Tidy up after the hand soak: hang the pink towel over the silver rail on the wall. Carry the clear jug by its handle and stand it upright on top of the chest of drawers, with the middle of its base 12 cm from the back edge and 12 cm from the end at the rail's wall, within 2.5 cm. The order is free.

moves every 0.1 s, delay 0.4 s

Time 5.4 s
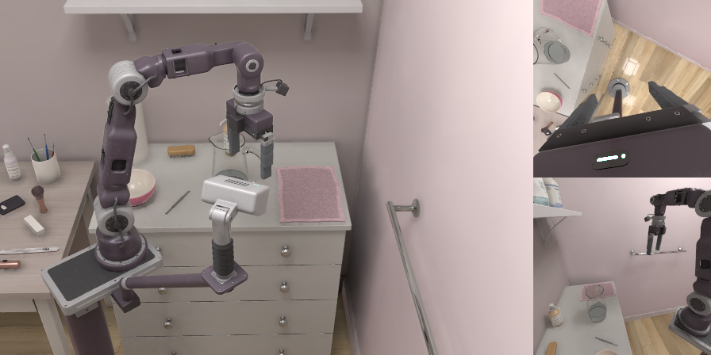C538 R492707520500600500562500422110e431648511

hold
R502502503500501500500
R505505508500502500500
R511510519500504499500
R517516530501507499500
R523521539501510498500
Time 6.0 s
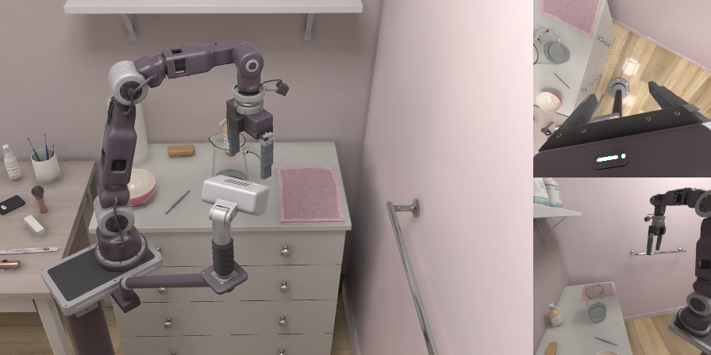C538 R493707520500600500562500421110e432648511

R527525544501511498500
R528526548501511498500
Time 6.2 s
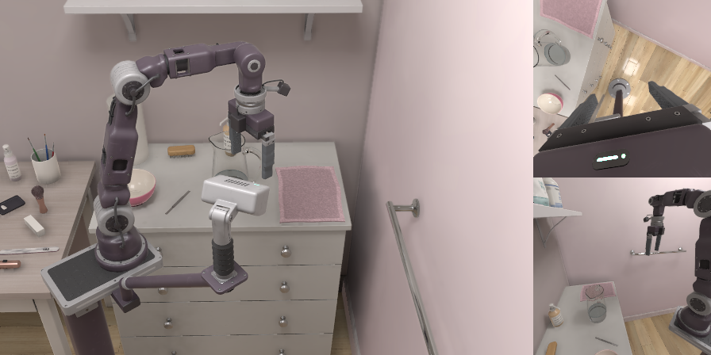C538 R494709523500600500560500420110e433649512

R528527548501512498460
R528528547502512497460
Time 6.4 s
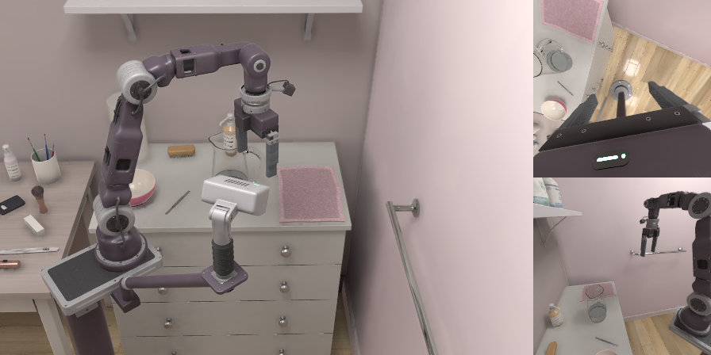C538 R497712528500600500556500417110e435649513

R528531546502511497460
R527534544502511497500
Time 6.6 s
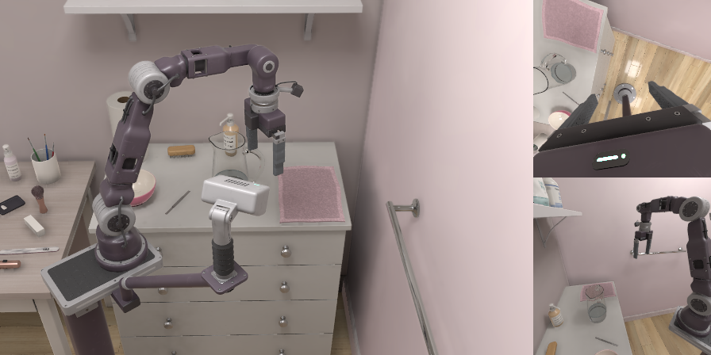C538 R504718539502600500548499412110e443653520

R527536542501511497500
R526539539501510497466
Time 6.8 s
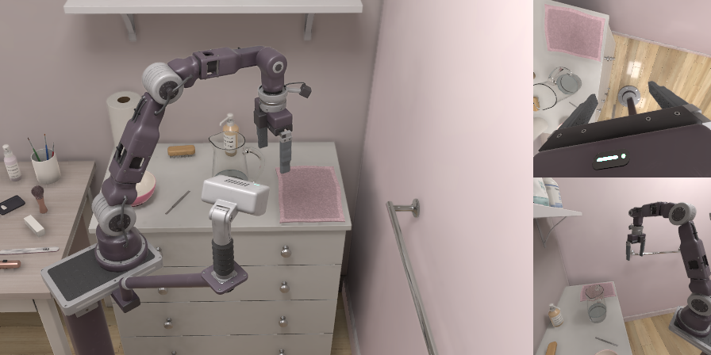C538 R508722546502600500543499410110e446655523

R525542537501509498500
R523546534502509498500
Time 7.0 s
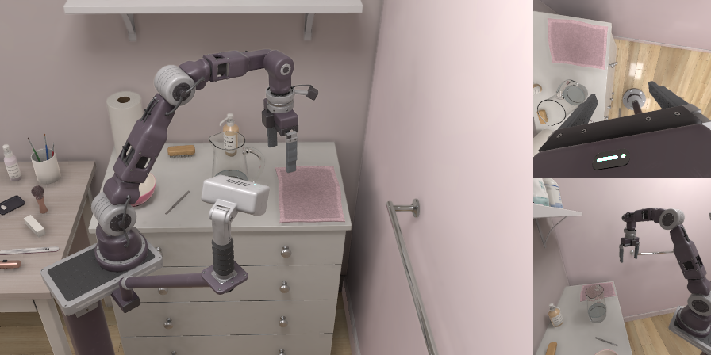C538 R515730557504600501534499406089e454662532

R522548531502509498500
R521550527501508498500
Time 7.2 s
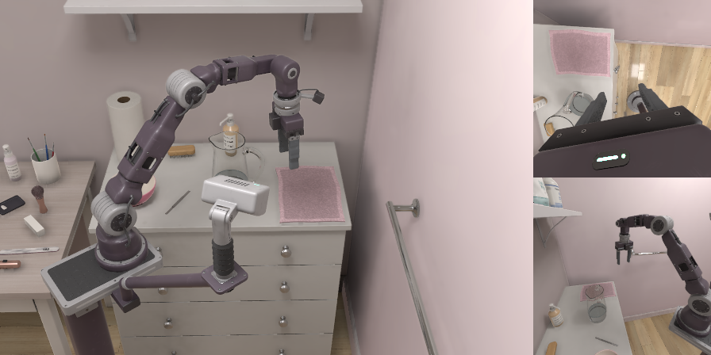C538 R520737565506600500527499404070e459669538

R520552525501507498500
R518554521501506498500
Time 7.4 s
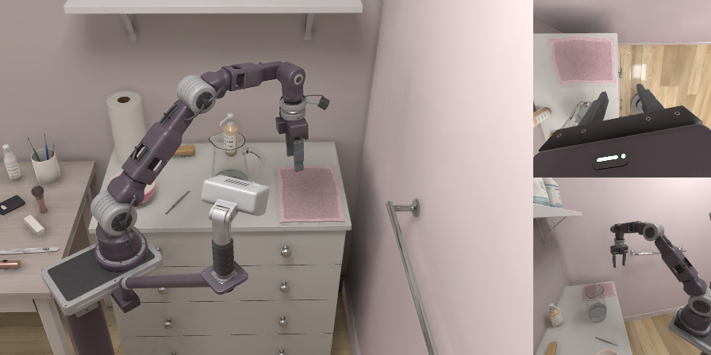C538 R523744570506600500523499403055e462672541

R517556519501506498500
R515555516501505498500
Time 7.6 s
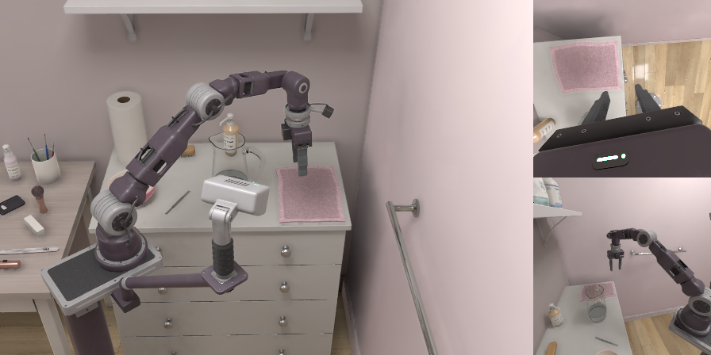C538 R528756577508600500516499401055e468684548

R514552514501504498500
R511542510501503499500
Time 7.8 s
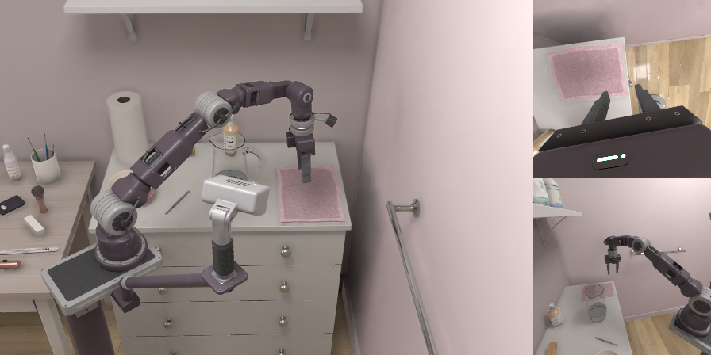C538 R532766581508600500511499401055e471693552

R508529507501503499500
R505516504
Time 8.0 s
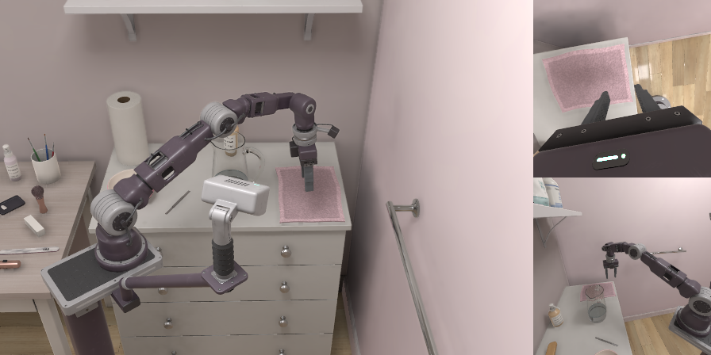C538 R534777584509600500507499400055e474702555

hold
hold
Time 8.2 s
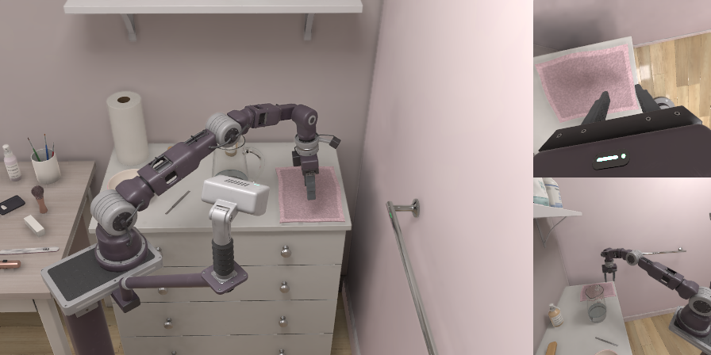C538 R536786586510600500505500400055e476711556

hold
R500504500
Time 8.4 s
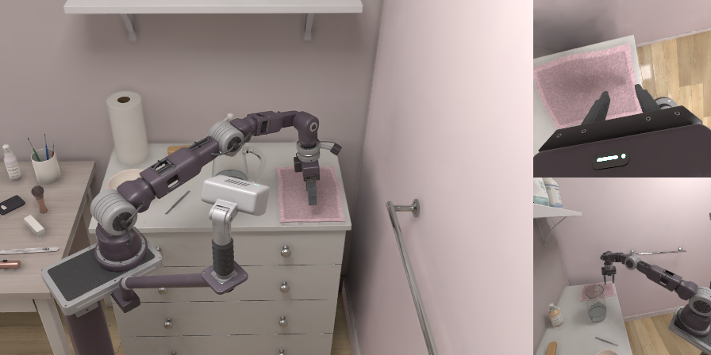C538 R537790587510599500504500400055e477715557

R500511500
R500521499
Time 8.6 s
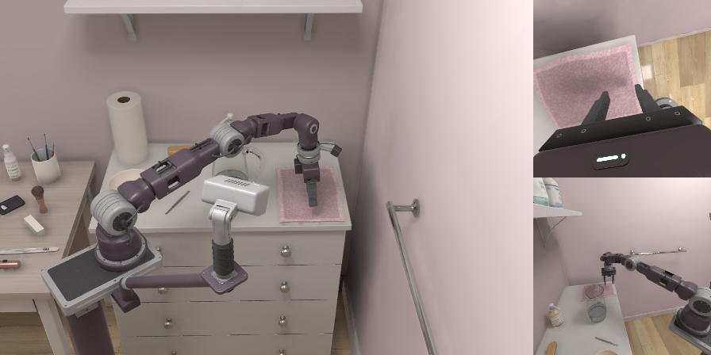C538 R538790587510599501504500400055e477715557

R500528499
R499529499
R499524500
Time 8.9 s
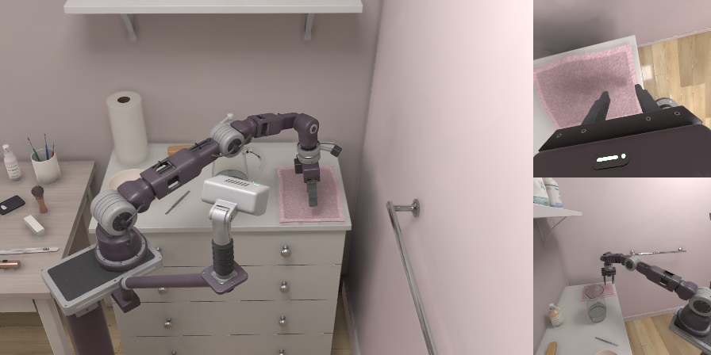C538 R538790588511599501504500400055e477715557

R500517501
R500512500500500500484
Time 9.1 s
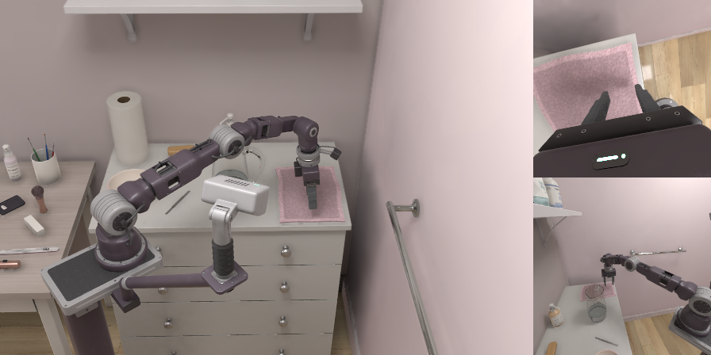C538 R538795587510599501504500400055e477718557

R500507500
R500503499500500500490
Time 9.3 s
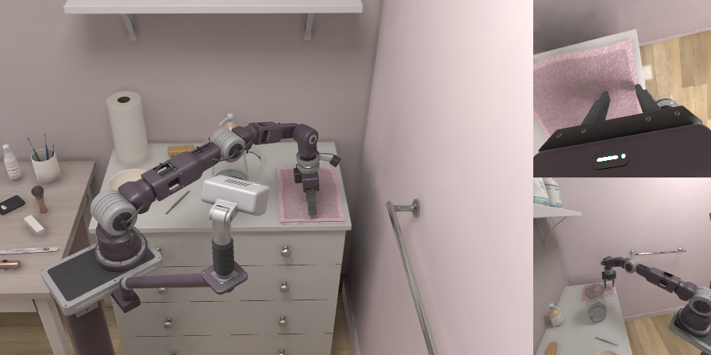C538 R537801587510599501504500400055e477721557

R500503498500500500490
R500503497500500500490
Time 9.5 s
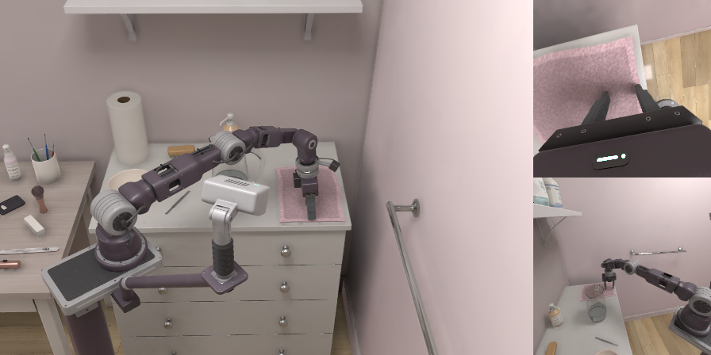C538 R537804587510599501504500400055e477723558

R500503498500500500490
R500503498499500500490
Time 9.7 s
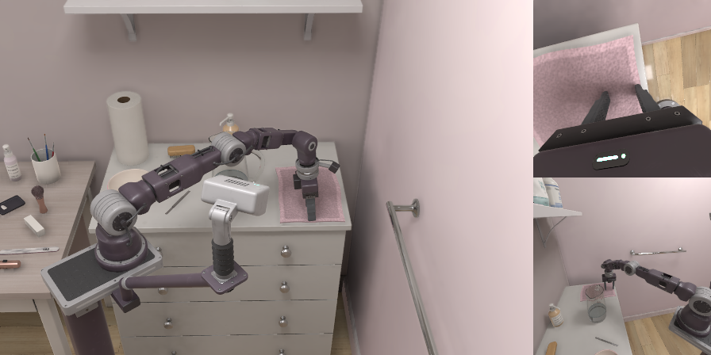C538 R537804587510599501504500400055e477723558

R500503498500500500490
R500503497500500500490
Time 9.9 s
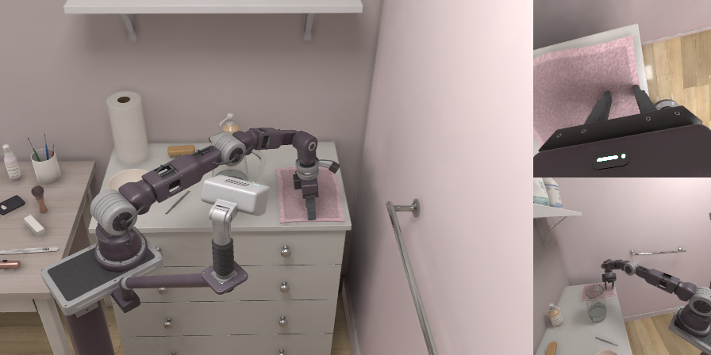C538 R538804587511599501504500400040e477722557

R500503497500500500490
R500503497
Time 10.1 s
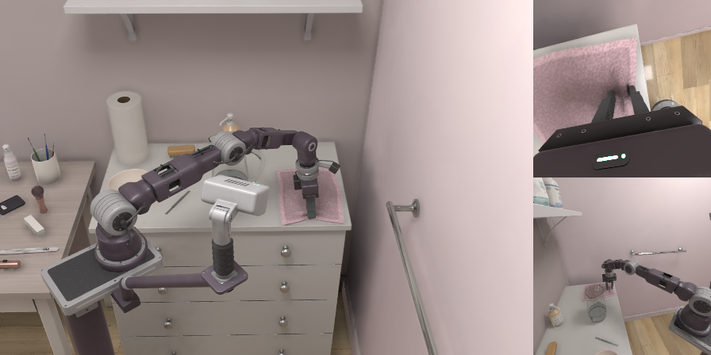C538 R538804587511599501504500400030e477722557

R500500498500500500490
R500497499499500500490
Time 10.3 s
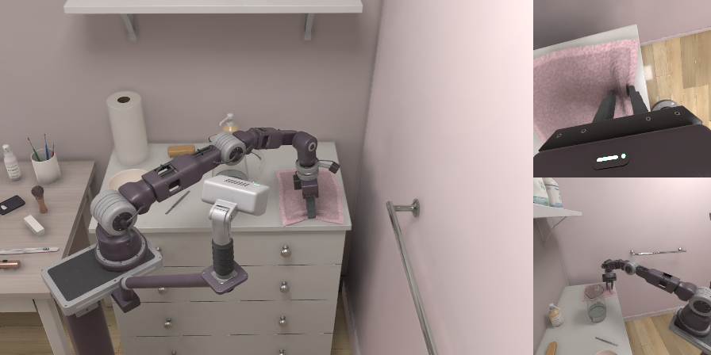C538 R538804587511599501504500400030e477722557

R499497500500500500494
R499498500500500500495
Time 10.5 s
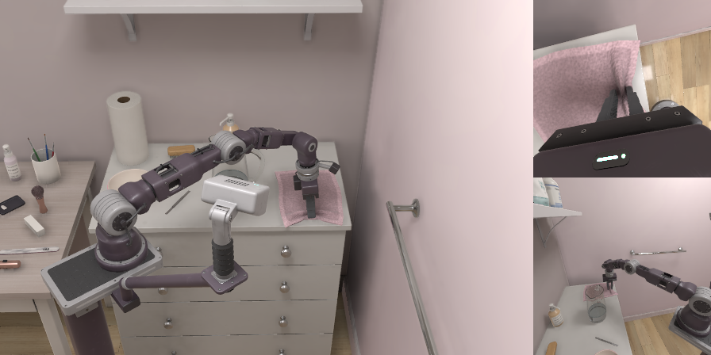C538 R538804586511599501504500400020e477721557

hold
hold
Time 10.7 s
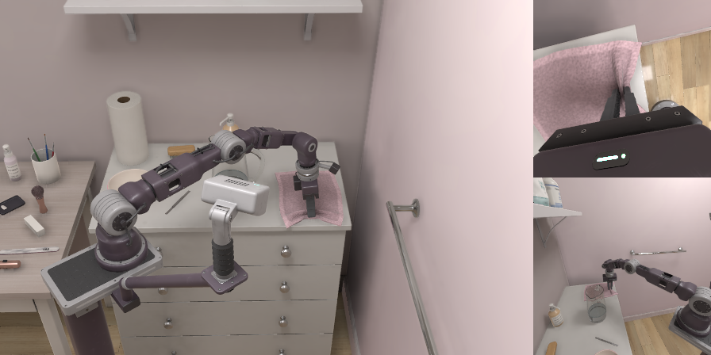C538 R538804586511599501504500400011e477720557

hold
R500500500500500500490
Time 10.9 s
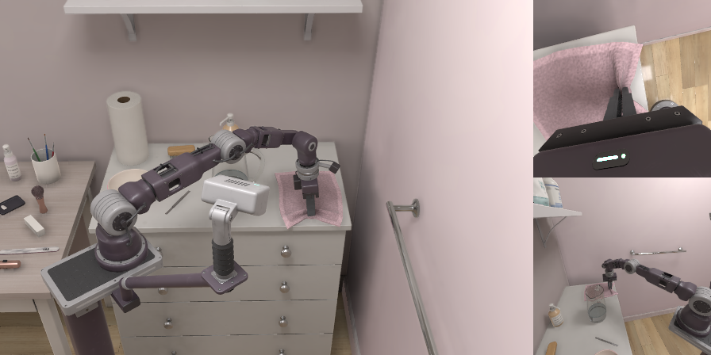C538 R537804586511599501504500400005e477719557

hold
hold
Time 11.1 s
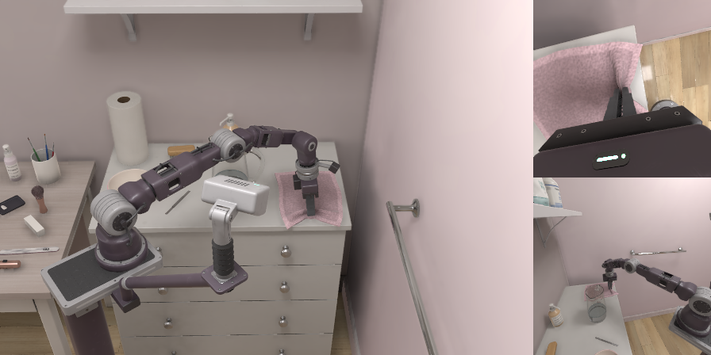C538 R537803586511599500504500400005e477719557

R500494500501501500500
R501485501502502500500
R501469501505504499500
R501456501507506498500
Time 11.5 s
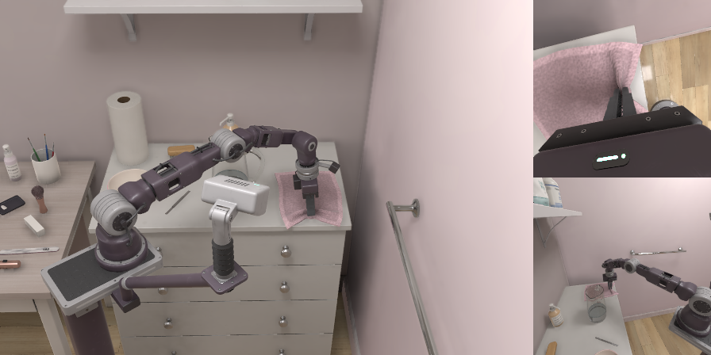C538 R537803586511599500504500400005e477719557

R501445500510508497500
R501442499511509496500
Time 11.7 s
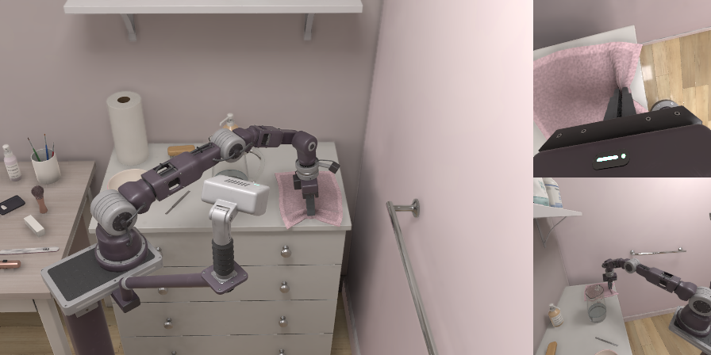C538 R537802586511599501503501400004e477717557

R503440495512510496500
R504439491512511495500
